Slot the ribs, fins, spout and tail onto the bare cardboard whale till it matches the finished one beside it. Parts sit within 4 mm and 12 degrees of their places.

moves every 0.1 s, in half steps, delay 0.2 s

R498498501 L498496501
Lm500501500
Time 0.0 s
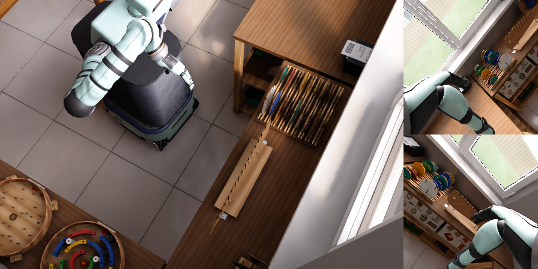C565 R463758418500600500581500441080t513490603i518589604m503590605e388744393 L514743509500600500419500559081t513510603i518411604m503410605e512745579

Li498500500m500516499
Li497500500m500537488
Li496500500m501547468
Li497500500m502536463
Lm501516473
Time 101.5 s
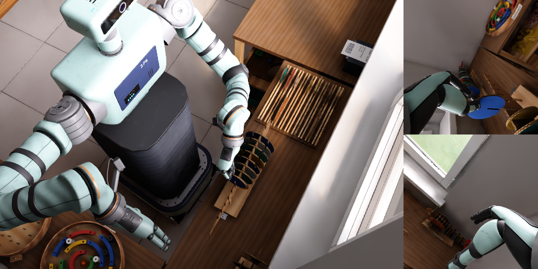C565 R456704290500600500582500443080t513490603i518589604m503590605e370690299 L503778345526594478546508588000t513468604i514455606m505463559e508778435

L499498503
hold
L498500504
L495506507498496501500
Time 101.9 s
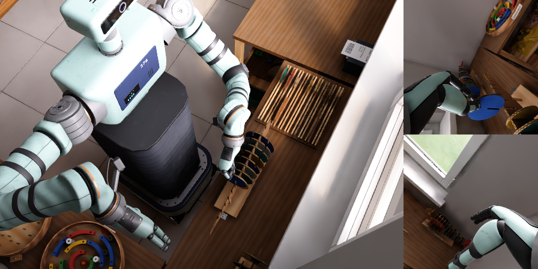C565 R456704290500600500582500443080t513490603i518589604m503590605e370690299 L503778345526594478546508588000t513468605i514455606m505463558e508778435

L495520507498494501500
L498536504
L499540503
L499538503
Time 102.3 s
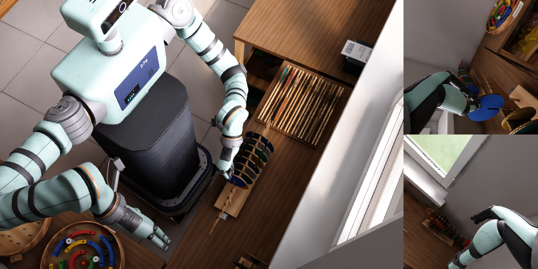C565 R456704290500600500582500443080t513490603i518589604m503590605e370690299 L502783346526594478544509590000t514468605i514455606m505463558e506781437

L499526503
L499510503
L499500503
hold
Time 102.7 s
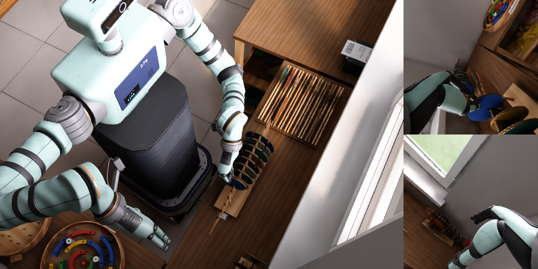C565 R456704290500600500582500443080t513490603i518589604m503590605e370690299 L502790346526594478544509590000t514468605i514455606m505463558e504784439

hold
L499500503504512500500
L499506503508522498500
L501514502505516497500
L501524502e490510503
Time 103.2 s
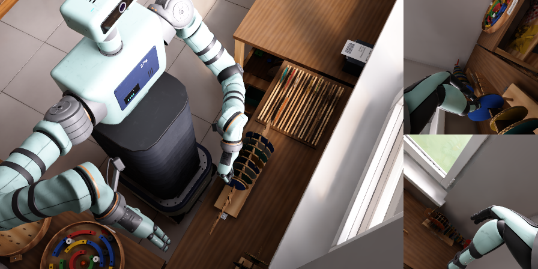C565 R456704290500600500582500443080t513490603i518589604m503590605e370690299 L502790346525594479549507587000t514468605i514455606m505463558e505782439

L499532503502500496500t500496499e483516503
L498538504504500495500
L497538502507500496500
L498532501505500497500
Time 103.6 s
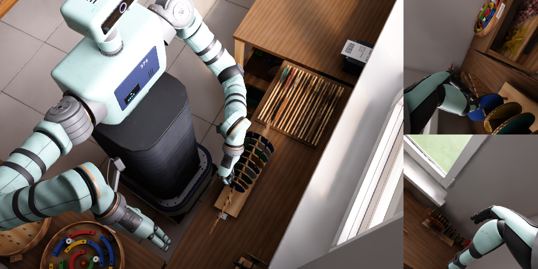C565 R456704290500600500582500443080t513490603i518589604m503590605e370690299 L502797346527594480553503585000t513468605i514455606m505463558e503785439

L499518503503500498500
hold
L499498503
hold
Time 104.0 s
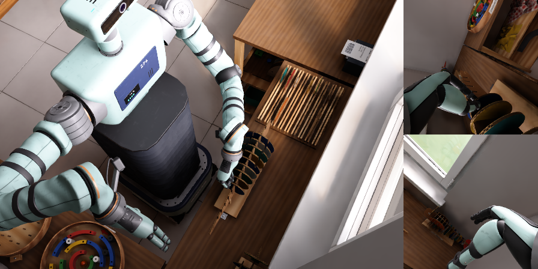C565 R456704290500600500582500443080t513490603i518589604m503590605e370690299 L502803346528595484553499585000t513468605i514455606m505463558e502785439

Lt500497499
L499500503t500499500i500501500
Lt500501500i500499500
L501498502t500502500i500499500
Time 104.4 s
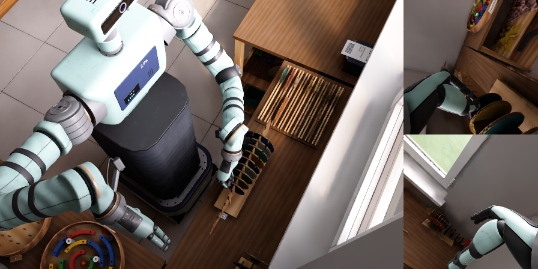C565 R456704290500600500582500443080t513490603i518589604m503590605e370690299 L502803346528595484553499585000t513468605i514454606m505463558e502785439

L501492502i500498500
L498480501t501503500i500497500
L499466503t500504500i499494500m500500501
L508446509t500503500i499495500m500500502
